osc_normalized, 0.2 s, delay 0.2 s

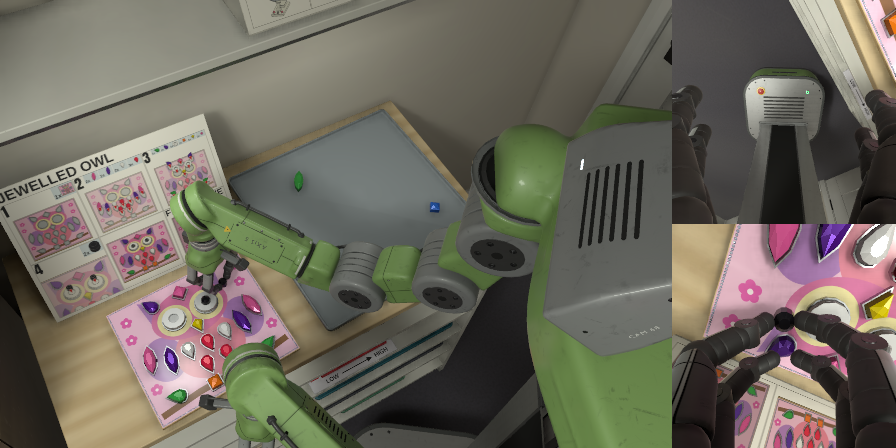R 545 -307 57, -1 -1 -100, 37 93 -1, 14, tips 18 -14 147, 18 16 147, -18 13 146, -18 -11 145. L 389 6 135, 0 0 -100, 0 -100 0, 126, tips 18 74 147, 18 -74 147, -18 -74 147, -18 74 147. Base. Camera 291 284 1224, 2 -54 -84, -99 -11 5

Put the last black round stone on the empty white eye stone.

[0.172, 0.162, 0.001, 0.001, 0.004, 0.008, 1.00, 0.000, 0.000, 0.000, 0.000, 0.000, 0.000, 0.000, 0.000, 0.000, 0.000, 0.000, 0.000, 0.000, 0.002, 0.000, 0.000, 0.000, 0.000, -1.00, 0.000, 0.000, 0.000, 0.000, 0.000, 0.000, 0.000, 0.000, 0.000, 0.000, 0.000, 0.000, 0.000, 0.000, 0.000]
